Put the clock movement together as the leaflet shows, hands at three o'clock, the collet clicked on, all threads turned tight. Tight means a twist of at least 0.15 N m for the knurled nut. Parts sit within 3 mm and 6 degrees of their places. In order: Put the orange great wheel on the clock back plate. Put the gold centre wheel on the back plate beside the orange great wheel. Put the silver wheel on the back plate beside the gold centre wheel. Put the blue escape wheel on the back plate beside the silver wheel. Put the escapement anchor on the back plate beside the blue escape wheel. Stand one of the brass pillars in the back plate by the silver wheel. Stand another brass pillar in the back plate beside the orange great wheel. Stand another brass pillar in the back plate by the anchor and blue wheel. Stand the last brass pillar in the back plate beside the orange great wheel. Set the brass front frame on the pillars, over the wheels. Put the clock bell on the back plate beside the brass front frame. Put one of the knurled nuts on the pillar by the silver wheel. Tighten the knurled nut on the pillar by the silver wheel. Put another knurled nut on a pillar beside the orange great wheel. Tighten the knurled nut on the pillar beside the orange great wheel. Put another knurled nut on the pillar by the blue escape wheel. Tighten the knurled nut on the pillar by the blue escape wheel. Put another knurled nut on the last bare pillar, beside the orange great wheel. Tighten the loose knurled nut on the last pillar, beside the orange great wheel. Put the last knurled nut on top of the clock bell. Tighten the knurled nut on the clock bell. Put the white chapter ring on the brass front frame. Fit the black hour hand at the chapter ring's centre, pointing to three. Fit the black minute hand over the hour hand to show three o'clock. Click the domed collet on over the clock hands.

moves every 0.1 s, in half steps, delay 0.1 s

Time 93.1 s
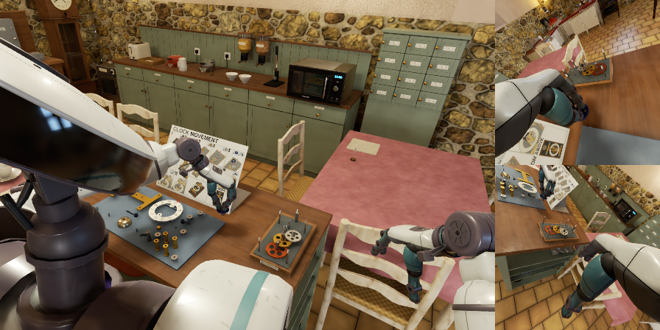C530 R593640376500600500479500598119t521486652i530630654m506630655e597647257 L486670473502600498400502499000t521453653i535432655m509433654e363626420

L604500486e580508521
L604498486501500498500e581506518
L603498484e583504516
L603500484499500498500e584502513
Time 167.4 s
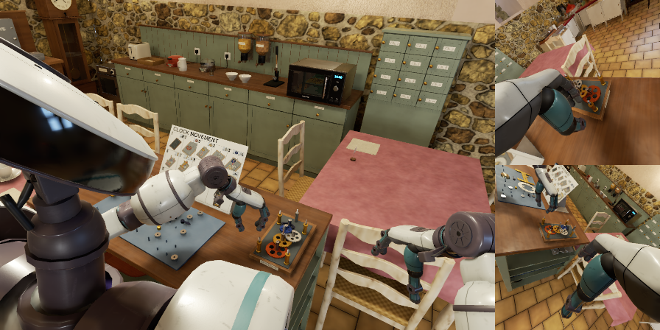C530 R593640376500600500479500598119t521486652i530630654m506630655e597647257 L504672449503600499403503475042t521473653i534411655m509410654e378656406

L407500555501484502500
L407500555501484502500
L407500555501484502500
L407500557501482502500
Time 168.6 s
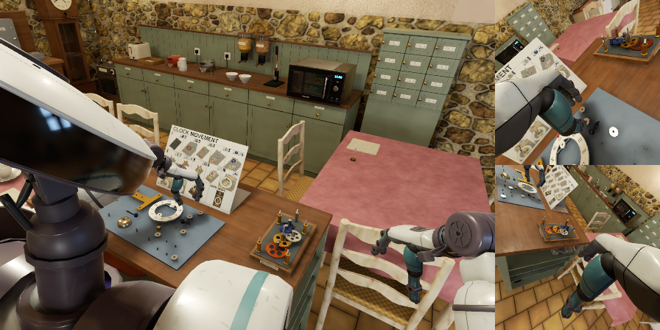C530 R593640376500600500479500598119t521486652i530630654m506630655e596647257 L442672487501600499420500440045t521474653i534409655m509409654e339644397

L409500555500484500500
L407498555501482502500
L407502555501482502500
L407502557502484501500
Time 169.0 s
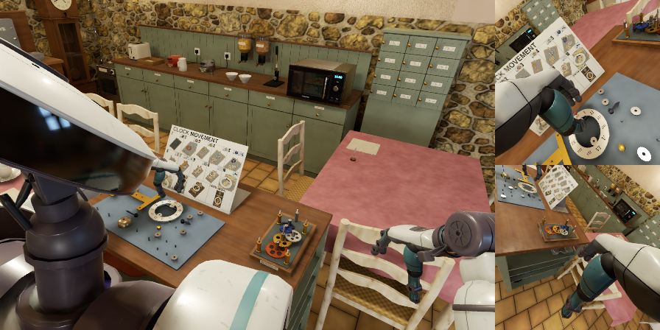C530 R593640376500600500479500598119t521486652i530630654m506630655e596647257 L422672498501600499428499431045t521474653i534409655m509409654e333640395

L407504557502484501500
L409514555501482502500
L412532552501484502500
L416548551501484502500
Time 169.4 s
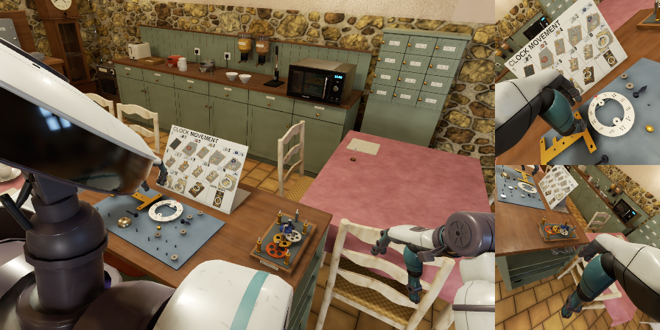C530 R593640376500600500479500598119t521486652i530630654m506630655e596647257 L402674511500600499437499422045t521474653i534409655m509409654e330637395

L418558550501484502500
L425562546502486501500
L436564539502488501500
L455556526502492501500
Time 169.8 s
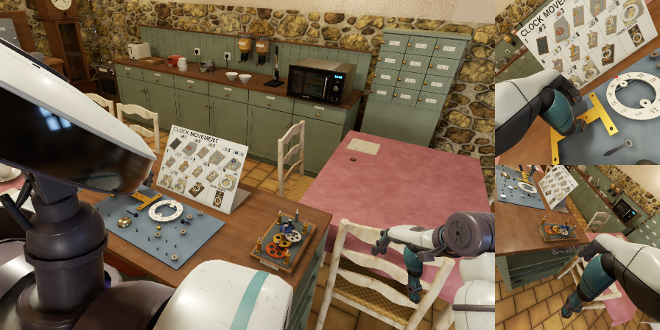C530 R593640376500600500479500598119t521486652i530630654m506630655e597647257 L385686521500600499446499416045t521474653i534409655m509409654e332639395

L477536514
L495518503
hold
hold
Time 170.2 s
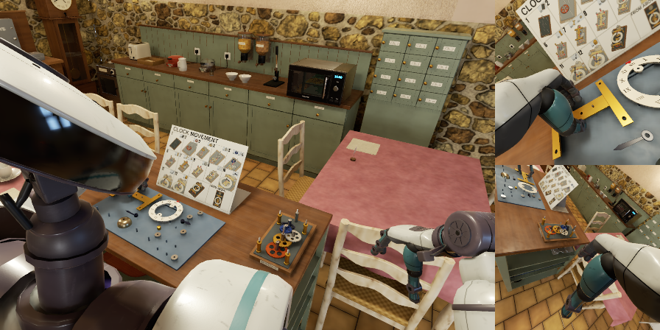C530 R593640376500600500479500598119t521486652i530630654m506630655e597647257 L380693524500600500448500415045t521474653i534409655m509409654e333640395

L500500500
hold
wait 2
L500504500
L499510502498498501500
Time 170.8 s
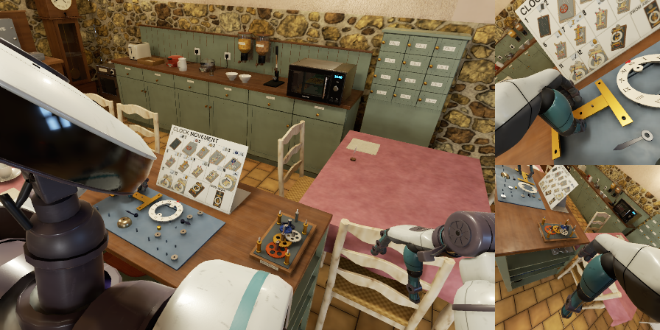C530 R593640376500600500479500598119t521486652i530630654m506630655e597647257 L380693524500600500448500415045t521474653i534409655m509409654e333640395

L499516502
L501518502
L502518499
L500512500
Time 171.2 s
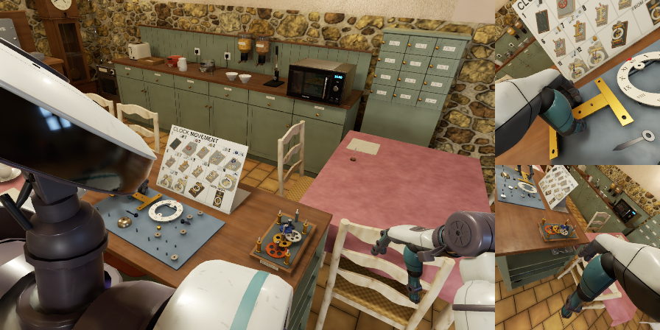C530 R593640376500600500479500598119t521486652i530630654m506630655e597647257 L380696524500600499449499414045t521474653i534409655m509409654e334641395

hold
hold
L500502500t501497500i500502500m500501500
Lt501493500i500505500m500505500
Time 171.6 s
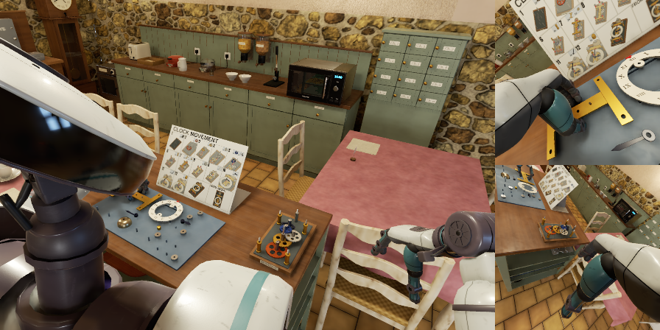C530 R593640376500600500479500598119t521486652i530630654m506630655e597647257 L380697524500600499449499414044t521474653i534409655m509409654e334642395

Li500505500
Lt500495500i500505500m500505500
Lt500501500i500506500m500505500
Li500506500m500505500
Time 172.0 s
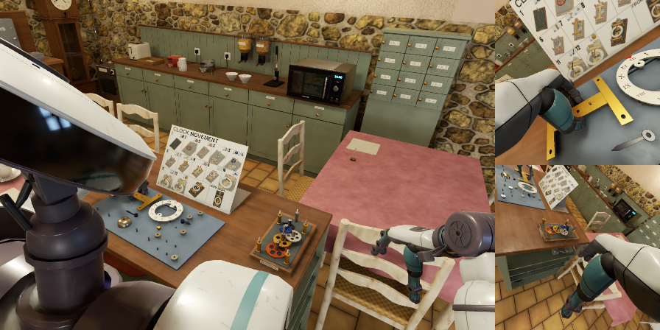C530 R593640376500600500479500598119t521486652i530630654m506630655e597647257 L380697524500600499449499414033t522469654i534415655m509416654e334642395

Li500506500m500505500
Lt500499500i500501500m499500500
Lt501488497i499505498m499504498
Lt502477494i498510497m499509496
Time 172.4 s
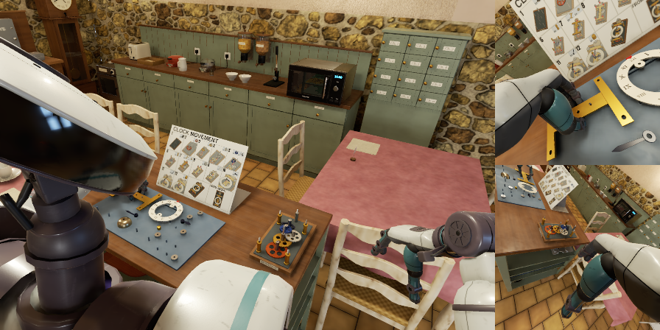C530 R593640376500600500479500598119t521486652i530630654m506630655e597647257 L380697524500600499449499414031t522469653i534418655m509417654e334642395

Lt503470491i498515496m499513495
L498496499t502472492
L501486498i498515496m500514495
L513464495501504502500m500514495
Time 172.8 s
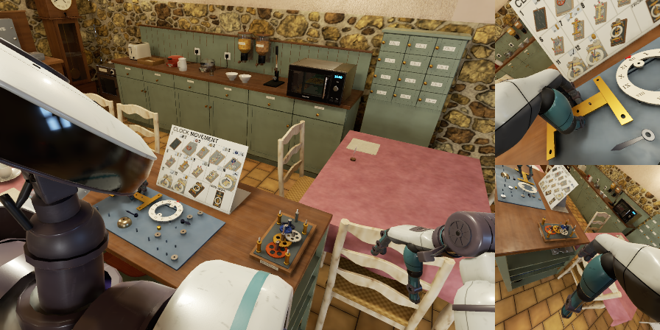C530 R593640376500600500479500598119t521486652i530630654m506630655e597647257 L380697523500600499449499414028t521467653i533419655m509418654e334642395

L529438491502508499500
L552420478500514500500e489478507
L574422466500520500500e494480510
L585426461500524500500e501484512
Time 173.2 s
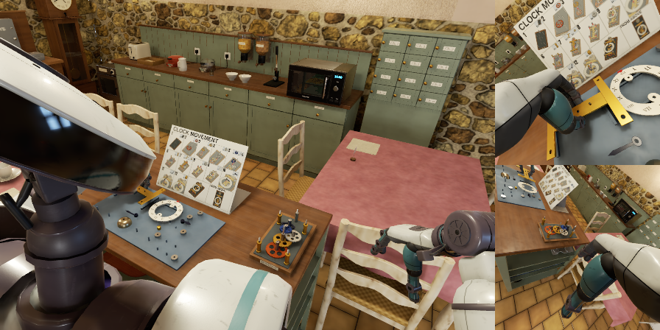C530 R593640376500600500479500598119t521486652i530630654m506630655e597647257 L388685520499600500442499418028t521467653i533419655m509418654e332639395

L585432461498524501500
L589440460498526499500
L595452459498526499500
L599470458500528500500
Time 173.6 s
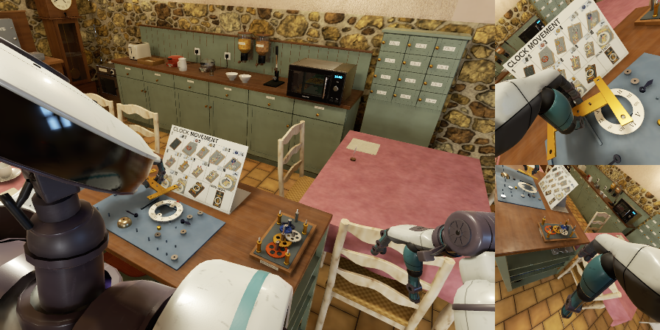C530 R593640376500600500479500598119t521486652i530630654m506630655e597647257 L407672512499600500428499430028t521467653i533419655m509418654e333637398

L602486455499528498500
L601498453498528499500
L602496455498528501500
L601496457500530500500
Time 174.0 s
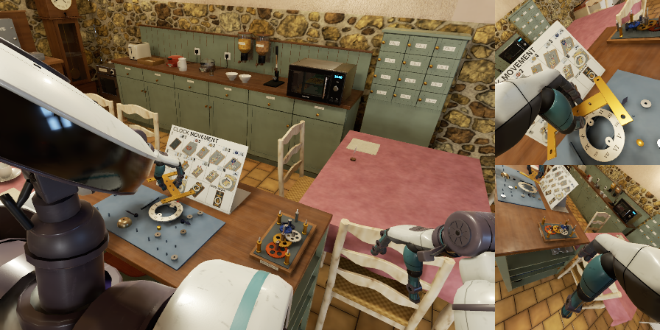C530 R593640376500600500479500598119t521486652i530630654m506630655e597647257 L431670501499600500414499449028t521467653i533419655m509418654e343640403

L602496455499528498500
L600498454498528499500
L600496455500528500500
L602494457500528500500
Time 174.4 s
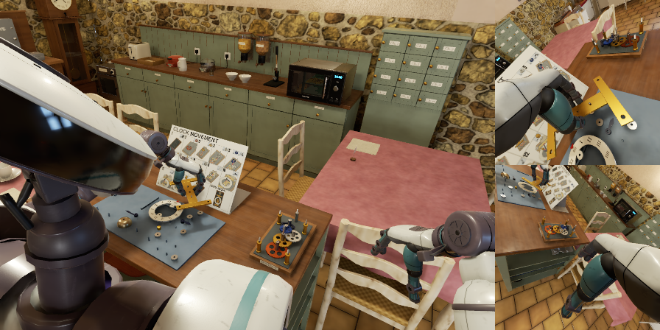C530 R593640376500600500479500598119t521486652i530630654m506630655e597647257 L452670492499600500405499468028t521467653i533419655m509418654e353643407

L602496455499528498500
L600496455499528498500e560502524
L600496455500528500500
L600496455500528500500
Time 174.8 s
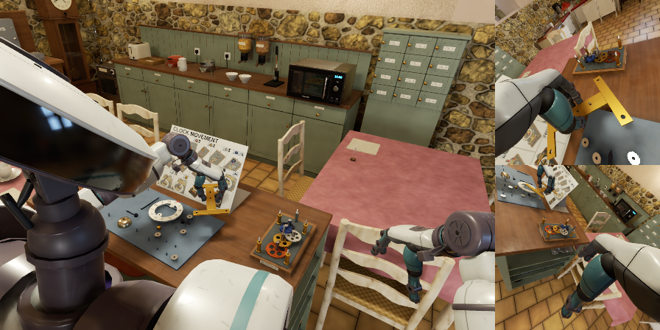C530 R593640376500600500479500598119t521486652i530630654m506630655e597647257 L474670482499600500401499488028t521467653i533419655m509418654e367644412

L600498455498528501500
L600496455500528500500
L600494454499528498500
L600496454499528498500
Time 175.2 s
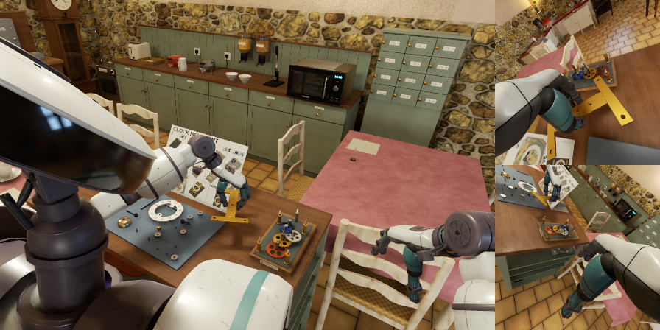C530 R593640376500600500479500598119t521486652i530630654m506630655e597647257 L495670473499600500400499510028t521467653i533419655m509418654e383644415

L600496455500528500500
L600494455500528500500
L600496455500528500500
L600496454500528500500
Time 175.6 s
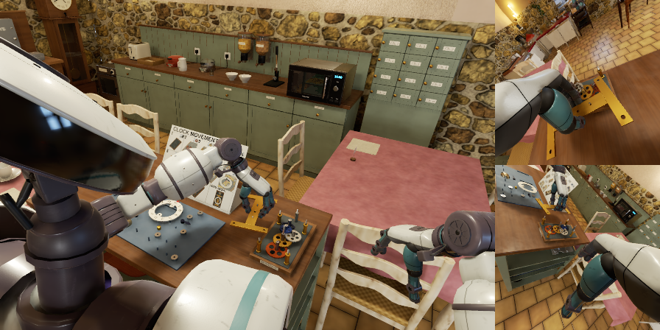C530 R593640376500600500479500598119t521486652i530630654m506630655e597647257 L514670464499600500404499528028t521467653i533419655m509418654e397643417

L598496454499528498500
L587498461501524498500
L570504467502520499500
L543508481500512500500
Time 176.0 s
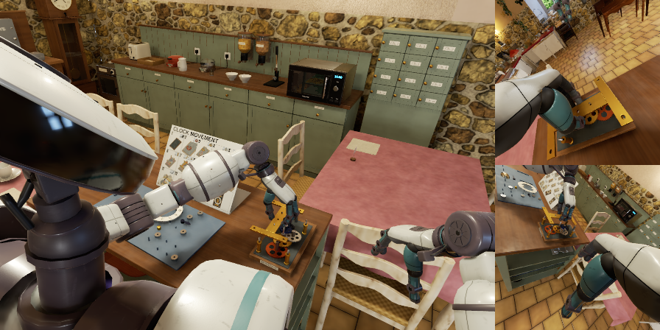C530 R593641376500600500479500598119t521486652i530630654m506630655e597647257 L535671455499600500412499547028t521467653i533419655m509418654e420640417

L516510492
L500508500
L498502501
hold
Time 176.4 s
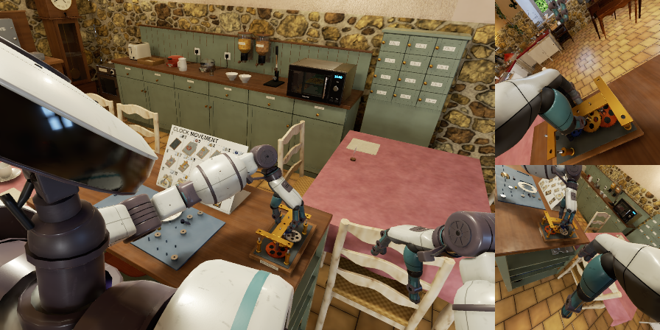C530 R593640376500600500479500598119t521486652i530630654m506630655e597647257 L537673454500600500413500549028t521467653i533419655m509418654e422640417

hold
hold
hold
hold
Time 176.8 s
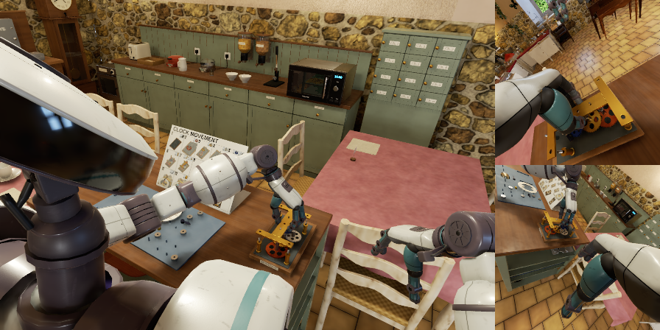C530 R593640376500600500479500598119t521486652i530630654m506630655e597647257 L538673454500600500413500549028t521467653i533419655m509418654e422640417

L499496498501500498500
L499496496503500497500
L499502496e488502501
L499504498
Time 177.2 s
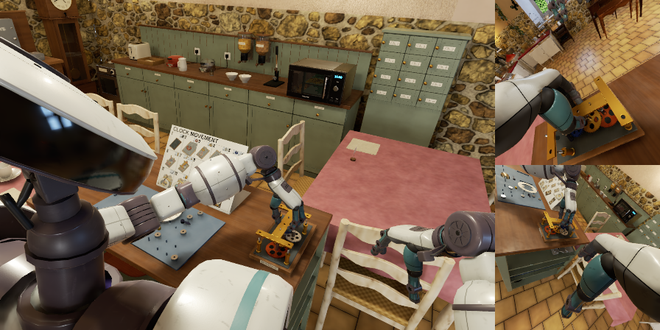C530 R593640376500600500479500598119t521486652i530630654m506630655e597647257 L537673453501600501413500549028t521467653i533419655m509418654e421641417

L498510501
L500512500
L500516500
L500514500
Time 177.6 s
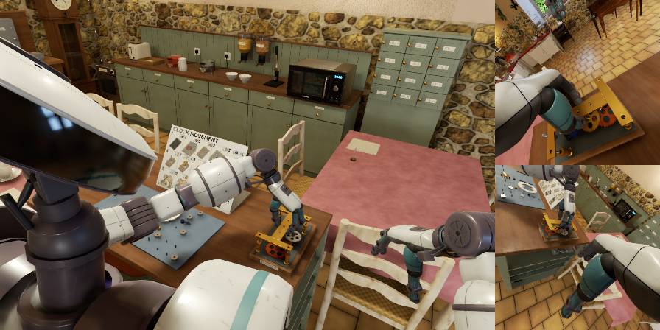C530 R593640376500600500479500598119t521486652i530630654m506630655e597647257 L537677453501600501413500549028t521467653i533419655m509418654e421642416

L498516501
L499516498
L499514498
L499510498
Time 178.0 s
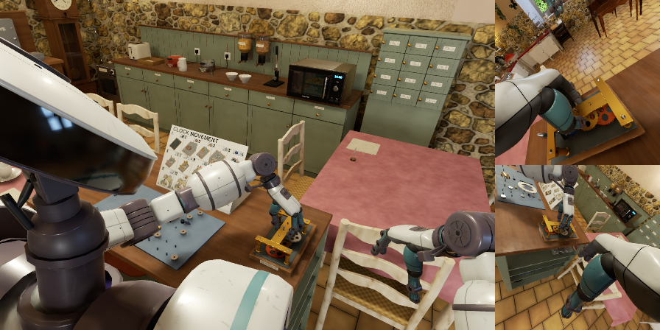C530 R593640376500600500479500598119t521486652i530630654m506630655e597647257 L537681453501600501413500549028t521467653i533419655m509418654e421643415

L500508500
L500506500
L500508500
hold
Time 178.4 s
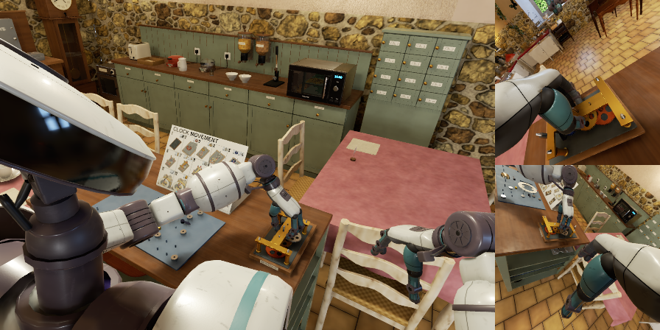C530 R593640376500600500479500598119t521486652i530630654m506630655e597647257 L537681453501600501413500549028t521467653i533419655m509418654e421644415

hold
hold
hold
L501506502
L499504502
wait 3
L500506500
hold
L499506498
hold
L500506500
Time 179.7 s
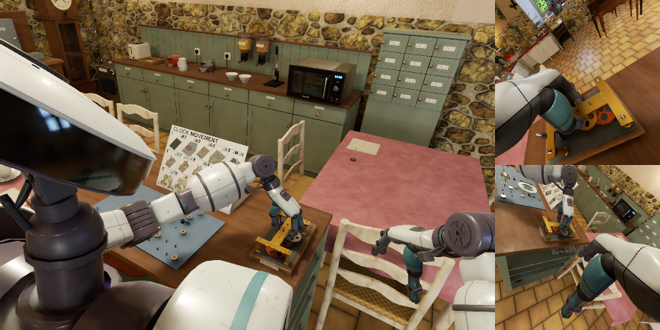C530 R593640376500600500479500598119t521486652i530630654m506630655e597647257 L537681453501600501413500549028t521467653i533419655m509418654e421644415

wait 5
L501506502
hold
L499504502
hold
L501506502
L500506500
L499506498
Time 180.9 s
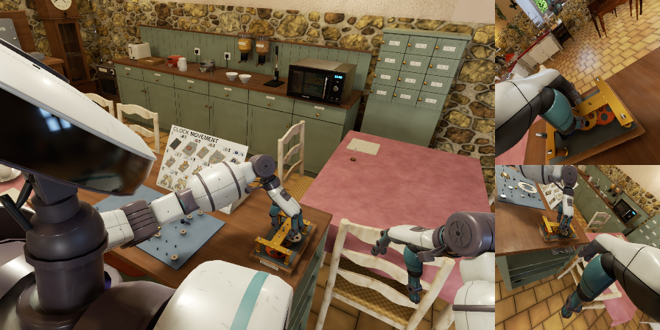C530 R593640376500600500479500598119t521486652i530630654m506630655e597647257 L537681453501600501413500549028t521467653i533419655m509418654e421644415

hold
hold
hold
L500506500
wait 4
L501506502
hold
L499504502
hold
L501506502
L500506500
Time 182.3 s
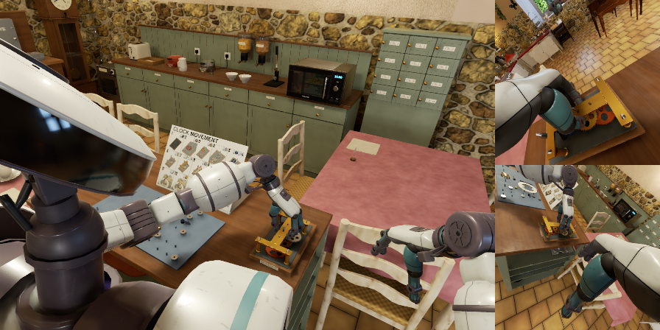C530 R593640376500600500479500598119t521486652i530630654m506630655e597647257 L537681454501600501413500549028t521467653i533419655m509418654e421644415

L499506498
hold
hold
hold
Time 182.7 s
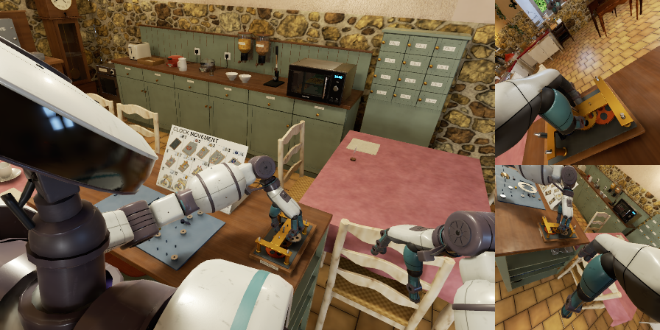C530 R593640376500600500479500598119t521486652i530630654m506630655e597647257 L537683454501600501413500549028t521467653i533419655m509418654e421644415

L500498500
L500498500
hold
hold
hold
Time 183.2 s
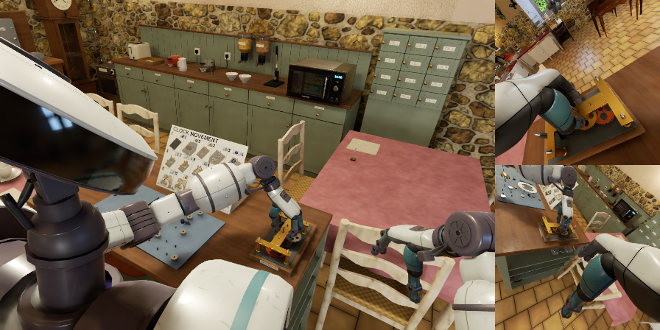C530 R593640376500600500479500598119t521486652i530630654m506630655e597647257 L537683453501600501413500549029t521468653i533419655m509418654e421644414

L499500498t501486496i500507498m499507497
Lt501500500i500501500m500501500
Lt500501500i500499500m500499500
hold
Lt500500499i500499500m500499500
Li500499500m500499500
Lt500504500i500495500m500495500
Lt500506501i500493500m500494500
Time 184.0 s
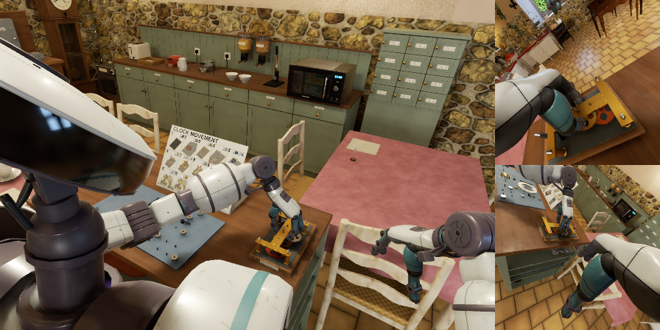C530 R593640376500600500479500598119t521486652i530630654m506630655e597647257 L537683453501600501413500549035t521470653i533416655m509415655e421644414

Lt500505501i500495500
Lt500501500
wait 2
L500494500
L500482500
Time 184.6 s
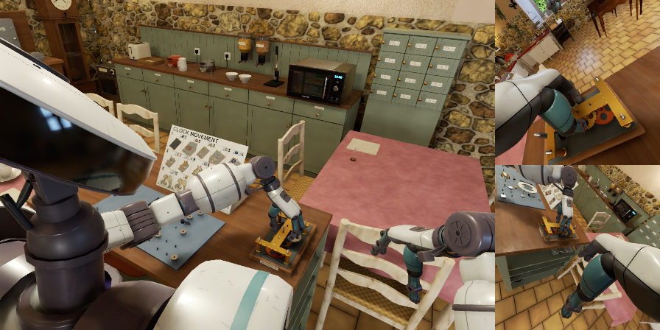C530 R593640376500600500479500598119t521486652i530630654m506630655e597647257 L537683453501600501413500549043t521474653i533411655m509410655e421644414

L494460502500498500500t500503500i500497500m500497500
L486438504t500506500i500493500m500494500
L463432508500496500500t500509500i500490500m500491500
L433440511500494500500t500509500i500491500m500491500
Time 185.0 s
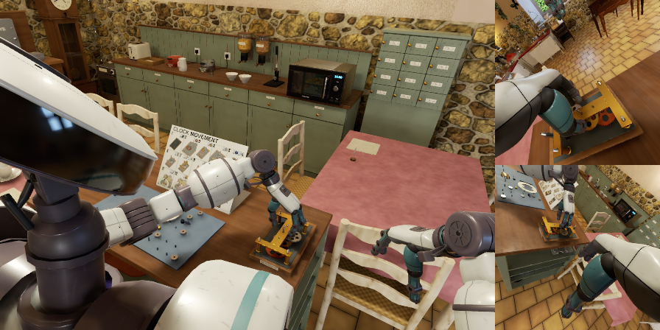C530 R593640376500600500479500598119t521486652i530630654m506630655e597647257 L536675454501600502412500548048t521476653i533408655m509408655e420642416

L406462514500492500500e414500510
L395482517498490499500
L391496518498490501500
L391504518498490501500
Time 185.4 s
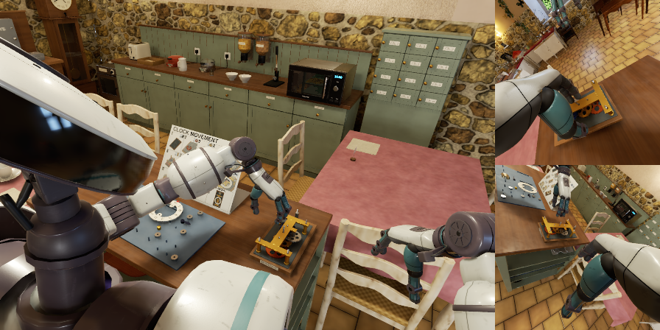C530 R593640376500600500479500598119t521486652i530630654m506630655e596647257 L515666457502600502409501542065t521485653i533399655m509399655e398643418

L393500519498490501500
L393502517498490501500
L393500517498490501500
L391502518499490502500
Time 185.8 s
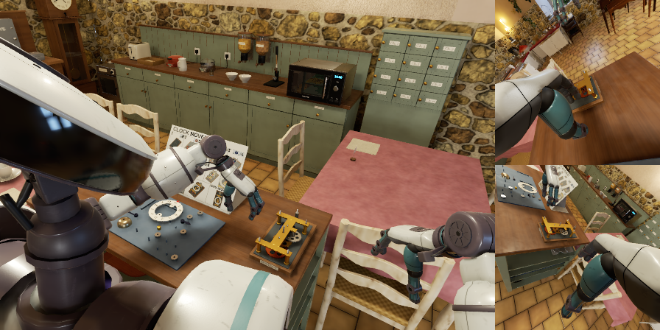C530 R593640376500600500479500598119t521486652i530630654m506630655e596647257 L493666461502600502406501535065t521485653i533399655m509399655e378645414

L391502518499490502500
L393500517498490501500
L393500517498490501500
L393500517498490501500e415484475
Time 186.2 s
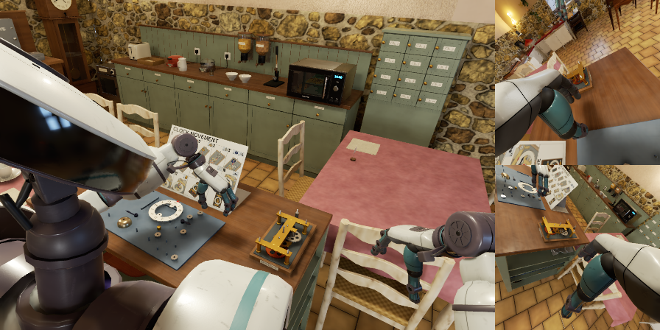C530 R593640376500600500479500598119t521486652i530630654m506630655e596647257 L469666465501600501404501527065t521485653i533399655m509399655e360644409

L393500517498490501500
L391502518499490502500
L391502518501490502500
L393500517500490500500
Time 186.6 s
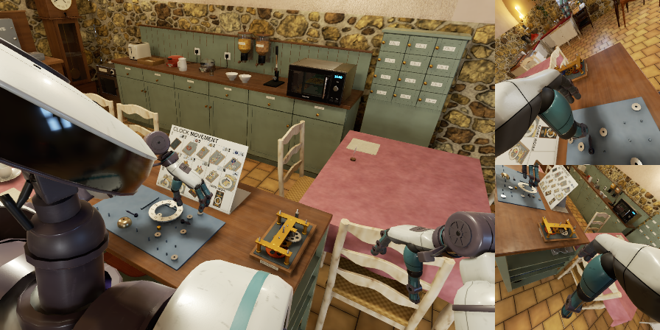C530 R593640376500600500479500598119t521486652i530630654m506630655e596647257 L446666469501600501402501520065t521485653i533399655m509399655e342640402

L393500517498490501500
L393500517498490501500
L393506517501490502500
L393516517501490502500
